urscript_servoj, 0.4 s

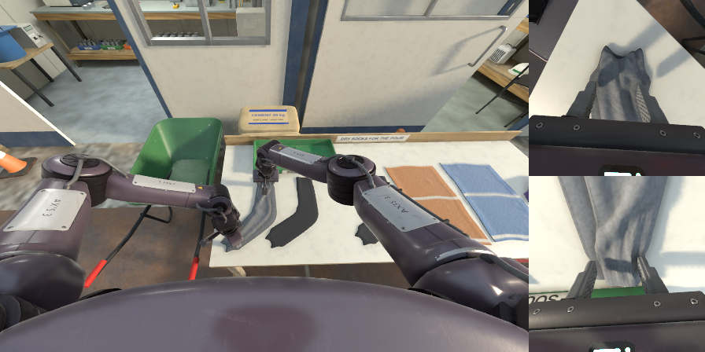R joints 67 -3 -104 38 -54 -14 129, 601 -6 850, 24 0 -97, -3 100 0, 55. L joints 72 32 -119 104 -56 -23 103, 336 121 847, -1 0 -100, 83 56 -1, 55. Torso joints 870. Base. Head 0 54. Camera 130 1 1571, 58 0 -82, 0 -100 0
servoj([1.1736, -0.0555, -1.8082, 0.6611, -0.9405, -0.2465, 2.2588]) # right
rq_move(127) # right
servoj([1.2637, 0.5530, -2.0748, 1.8199, -0.9704, -0.4049, 1.8026]) # left
rq_move(128) # left
set_torso([0.870])
set_base([0.000, 0.000, 0.0000])
set_head([-0.0009, 0.9485])

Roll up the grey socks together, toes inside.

servoj([1.2522, 0.1291, -1.7394, 0.9709, -1.0554, -0.3167, 2.3546]) # right
servoj([1.3214, 0.5904, -2.0320, 1.9127, -1.0576, -0.3852, 1.8636]) # left
set_base([0.000, 0.000, 0.0002])
